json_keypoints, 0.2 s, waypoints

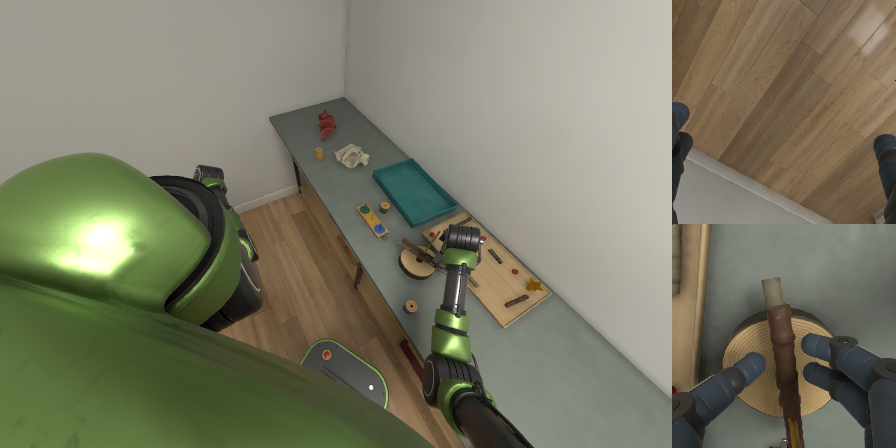R 590 -92 106, -7 3 -100, -98 19 7, 26, tips 0 -22 145, 12 21 146, -12 21 146. L 283 730 73, 0 0 -100, -100 0 0, 126, tips 0 75 145, 12 -74 147, -12 -74 147. Base. Camera 94 41 856, 48 30 -83, 53 -85 0
{"right": {"points": [598.4, -95.7, 226.2, 612.8, -96.6, 104.9, 568.1, -88.1, 108.1], "thumb": [0.0, -22.1, 145.1], "index": [11.5, 20.5, 146.1], "middle": [-11.5, 20.6, 146.0]}, "left": {"points": [283.5, 730.1, 193.1, 210.2, 729.9, 73.3, 356.3, 729.9, 73.0], "thumb": [0.0, 75.2, 145.4], "index": [11.5, -74.1, 146.5], "middle": [-11.5, -74.1, 146.5]}, "base": [0.0, 0.0, 0.000]}

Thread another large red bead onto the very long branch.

{"right": {"points": [612.8, -101.9, 246.5, 627.8, -101.3, 125.2, 583.8, -89.0, 128.5], "thumb": [0.0, -22.1, 144.9], "index": [11.5, 20.7, 146.1], "middle": [-11.5, 20.8, 146.0]}, "left": {"points": [283.4, 730.1, 193.0, 210.2, 729.9, 73.2, 356.3, 729.9, 72.9]}, "base": [0.1, 0.0, 0.000]}
